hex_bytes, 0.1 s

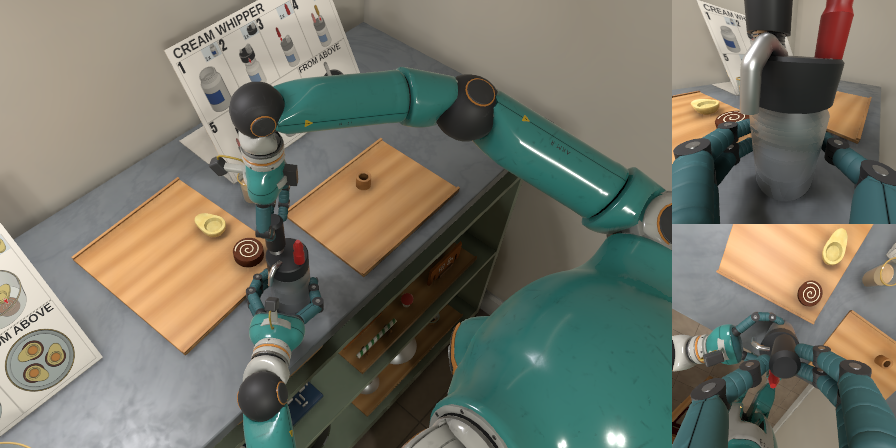R -105 758 611, 0 100 1, 15 -1 99, 25, tips 0 -22 145, 12 20 147, -12 20 146. L -91 908 597, 10 19 98, 99 0 -10, 65, tips 0 44 145, 12 -38 146, -12 -38 146. Base. Camera 963, 0 78 63, 100 1 0

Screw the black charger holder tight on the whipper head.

80380380180C802ACEEC28008008008008008008008008008008008008008008009B0800800800800800800800800800800800800
